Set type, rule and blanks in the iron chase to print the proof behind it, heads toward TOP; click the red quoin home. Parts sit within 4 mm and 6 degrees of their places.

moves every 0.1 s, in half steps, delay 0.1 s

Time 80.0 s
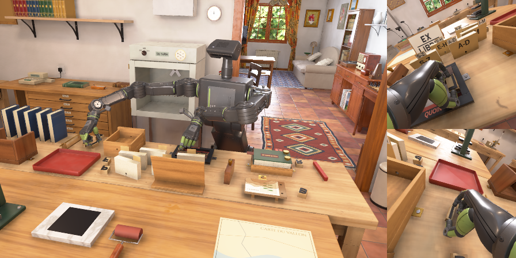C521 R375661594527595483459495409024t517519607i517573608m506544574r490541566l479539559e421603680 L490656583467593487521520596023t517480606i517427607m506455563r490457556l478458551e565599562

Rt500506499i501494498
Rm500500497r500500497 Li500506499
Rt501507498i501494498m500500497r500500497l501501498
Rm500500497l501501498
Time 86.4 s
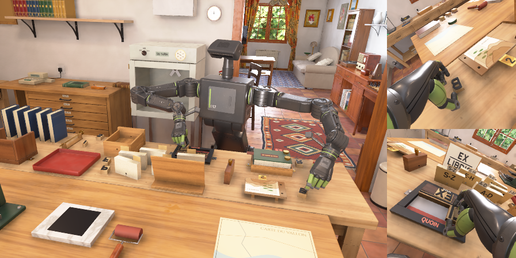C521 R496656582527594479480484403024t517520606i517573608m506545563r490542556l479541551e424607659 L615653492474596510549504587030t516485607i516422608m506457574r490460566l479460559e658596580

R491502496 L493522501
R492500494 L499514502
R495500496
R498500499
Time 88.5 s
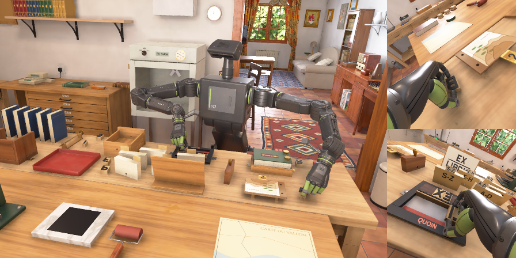C521 R495657581526593475480480404024t518520607i517573608m506545563r490542556l479541551e424609661 L613659492474596510549504587023t516480607i517427607m506456566r490460558l479459553e657598578

Rt498496500i500504500 L474444523497496501500
R496492503t498495501i500505500 L459430534
R491480505 L444416542497496501500m500499499r499499499
R479468503t500499500i499502500m500499503r500499502l500499502 L435410549496494503500
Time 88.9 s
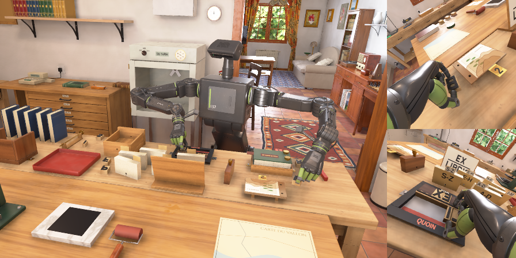C521 R494656581526593475480480404031t516516607i517577608m506545563r490542556l479541551e423608661 L606646497473596508547506588023t516480607i517427607m506456563r490459557l478459551e661595583

R457458497m500499507r500499504e489462532 L428408552496492503500e511484514
R435452487m500498507l500498505e488456543 L423418554499492502500t501493498m500499500r500498499e504480506
R415450475500502500500m500500506r500499506l500500504e493460543 L412438560499492502500
R400450463m500500505l500500502 L403460564499492502500
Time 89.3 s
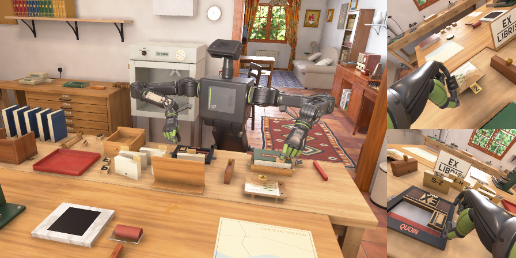C521 R483647578526593475480480404030t516515607i516578608m506543570r490541560l478540555e421601668 L590627508472596504542509590023t517480607i517427607m506455563r490457556l478458551e663592586

R396448459500502500500r500499505l501500502 L398480569499492502500
R394446463500504500500r500500502 L398492573500490500500
R395444470502504501500r500500502 L399498576500490500500
R396442486502504501500l500500502 L401502577500492500500e455468459
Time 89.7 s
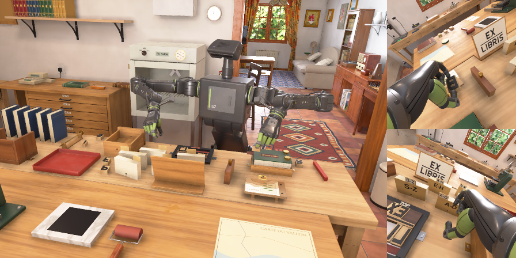C521 R459637569525594475477481404031t516515607i516578608m506543574r490540565l479539558e421595675 L567624524471596501536510593023t517479607i517427607m506455563r490457556l478458551e660589582

R399438512501504503500 L403508578502492501500e445464454
R409436538501504503500 L407516579502492501500e434470448
R423436568502504501500 L410528581502492501500e418474445
R440440589502504501500 L413536580502492501500e402474444
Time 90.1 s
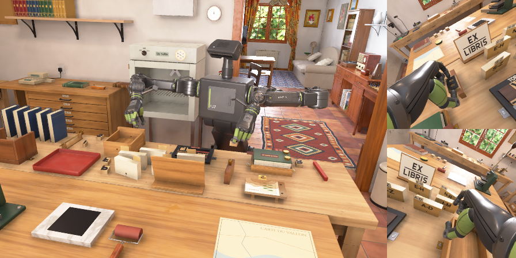C521 R438623573523594476475482405031t516515607i516578608m506543574r490540566l478539559e421592682 L546627541472596500531509595023t517479607i517427607m506455563r490457556l478458551e648582572

R453448602502504501500 L416542579504492500500
R463456609502502501500 L416544582504492500500
R467472611504502502500 L419542581504494500500
R469484607 L419542581504494500500e359504470
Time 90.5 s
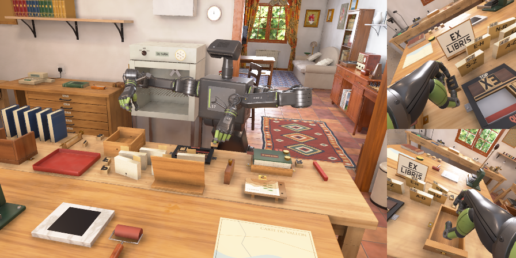C521 R427613596522594476472483406031t516515607i516578608m506543574r490540566l478539559e424593701 L527637559472596501526506596023t517479607i517427607m506455563r490457556l478458551e624578560

R470498590 L421542577504496500500e356506486
R473508569502500501500 L425540573504496500500
R478512545 L434536564
R484510524 L450526549502498501500
